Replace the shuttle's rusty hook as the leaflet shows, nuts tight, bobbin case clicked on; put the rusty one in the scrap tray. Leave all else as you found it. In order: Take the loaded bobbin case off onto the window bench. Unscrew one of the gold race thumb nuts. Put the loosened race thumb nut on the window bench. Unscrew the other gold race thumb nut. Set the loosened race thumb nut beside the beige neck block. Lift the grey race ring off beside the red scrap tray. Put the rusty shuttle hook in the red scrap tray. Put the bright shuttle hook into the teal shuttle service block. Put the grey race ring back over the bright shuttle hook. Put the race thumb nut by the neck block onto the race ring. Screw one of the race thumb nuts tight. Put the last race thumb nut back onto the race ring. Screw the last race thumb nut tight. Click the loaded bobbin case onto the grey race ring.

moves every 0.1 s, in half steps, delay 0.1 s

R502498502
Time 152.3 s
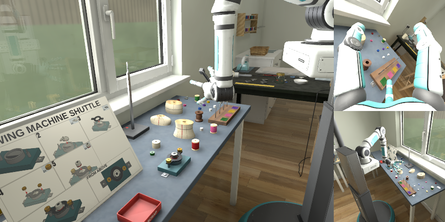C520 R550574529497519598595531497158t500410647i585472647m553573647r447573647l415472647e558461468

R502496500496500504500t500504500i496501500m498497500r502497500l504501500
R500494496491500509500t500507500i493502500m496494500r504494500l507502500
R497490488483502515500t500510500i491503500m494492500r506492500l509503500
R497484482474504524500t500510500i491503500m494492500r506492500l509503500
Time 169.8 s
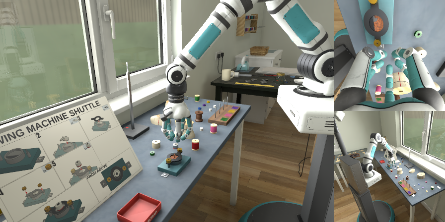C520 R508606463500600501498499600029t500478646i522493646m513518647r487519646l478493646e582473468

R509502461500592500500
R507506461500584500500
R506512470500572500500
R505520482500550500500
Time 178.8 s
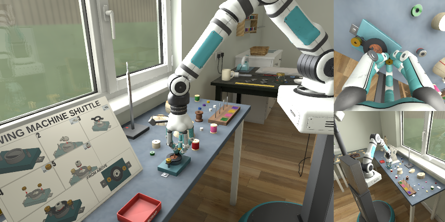C520 R509613453500600500574500567016t500486646i514495647m509513647r489514648l481493646e579477463

R504502502500460500500t500501500i498501499m498497499r503497498l501501500
R504502502500420500500t500504498i494502496m496493496r506492496l505502498
R506502500500400498500t500507496i491503493m493490494r508489493l510503495
R506502500502394498500t500508496i489503493m493489493r509488492l511504494
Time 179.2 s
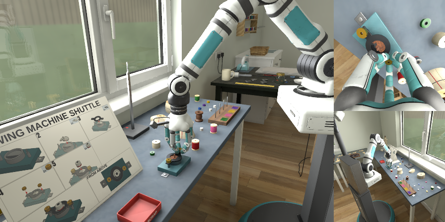C520 R509613453499600500543500590013t500486646i511497646m508511647r490513647l483494646e579476463

R506502500502392500500t500508496l508503496
R506502502500394500500m493491494r508489493l508503496
R506502504500394498500
R506500504500392498500
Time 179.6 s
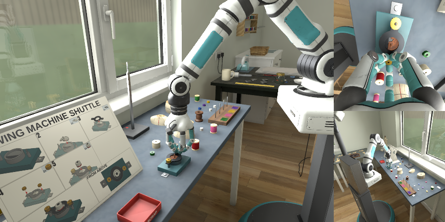C520 R509613452499600500457500590012t500486646i511496646m508510646r491513647l484495645e579476462

R504500504500392500500
R504500504500394500500
R504500504502394500500
R504500504502392500500
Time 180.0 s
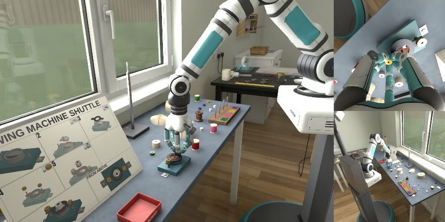C520 R509613452500600500409500542013t500486647i511496646m506512646r491512647l484494645e579476462

R502500504500392500500i490504494m497488494r506490494l507503496
R502502504500394500500m501485493
R502500504500394500500m504483493r505490494
R500500504500392500500t500510495m507482494r504491495l505504497
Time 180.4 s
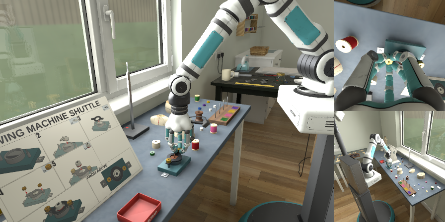C520 R510613452500600500406499465014t500485647i512497646m500515645r492512646l486494644e579476463

R500500504500392500500
R500500504500392500500
R500500502500392502500t500510494r507491494
R500500502500394502500i488506493r510494494l504501498
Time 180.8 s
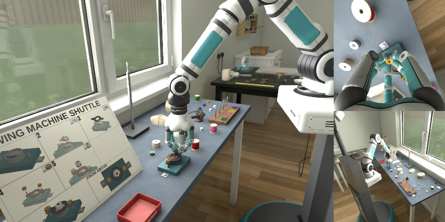C520 R510613453500600499470499405013t500486646i513494647m508511646r486508646l486496644e579476463

R500500502500394502500m498487494r513496495l507502496
R500502500500392500500r515499495
R502500498502392500500m494488493r517501495
R504500498500392500500t500506497m490488492r512496494
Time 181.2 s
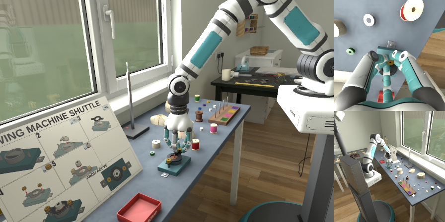C520 R509613453500600500537499407012t500489645i512494646m513509647r488506645l488495643e579477463

R506500498500392500500i489507493m489490492r509494494
R506500500500420500500i489508493m488491493l503502498
R506500500500464500500
hold
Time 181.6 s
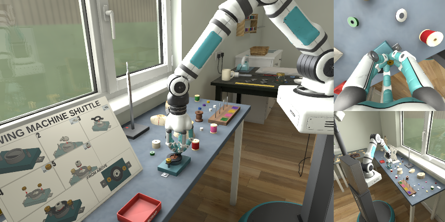C520 R509613453501600500586500448012t500489645i512494646m512510647r487505645l489494643e579477463

hold
Rt500504498i492505495m492493495r506497497l503502498
Rt500501500i498502499m498498499r502499500l501501500
R506500500498500500500t500499500i501500500m501500500r500501500l499500500
R504500500498510500500m501501500r500501500
R504500500500546500500i501500500l499500500
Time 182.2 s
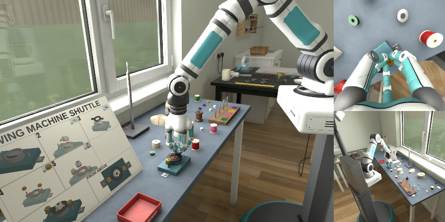C520 R509613453500600500585500448014t500487646i513494647m513511648r485505645l488493643e579477463

R504500500500582500500t500499500m500501500r500502500l499500500
R504500500500600500500t500497499i503500499m501503500r498503500l497500500
R504498502500604500500t500497499i503500499m502503500r497504500
R502498502500604500500t500497499r496503500l498501500
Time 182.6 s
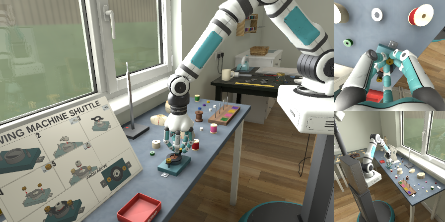C520 R509614453500600500539500408018t500484645i515493646m514513647r486507645l486493643e579477463

R500498502500604500500t500499500r497503500l501501500
R502498500500604500500m500501500r499501500
R502498500500604500500l502501500
R502498502498604500500t500499500i501500500m499501499r502502501l500500501
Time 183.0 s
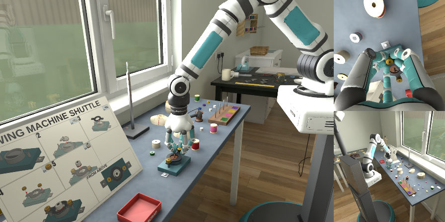C520 R509614453500600500462500408023t500483645i517493646m515515647r483510644l486494643e579477463

R502498502498604502500t500499501l500500501
R498498502500604502500m498504500
R496496500500604500500r501500500
R498498502500606500500m497507502
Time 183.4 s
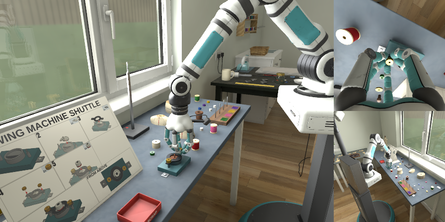C520 R510614453500600500407500462023t500482646i518493646m519509645r484512645l485494645e579476463

R500498502500606500500m497508503
R502500502500604500500m496508502
R502500502500604500500m497507502
R502500502500604500500m498506502
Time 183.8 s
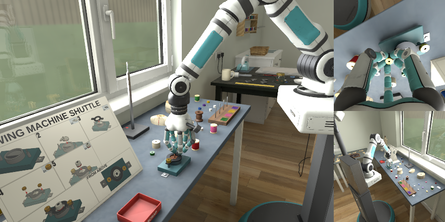C520 R509613453500600500413500549024t500482646i517493646m512518647r485512645l485494645e579476463

R502500502500604500500i502500501m501501501
R502500500500604500500m503497500l501500499
R502500500500604500500i503502501
R502500502500604500500m501497499
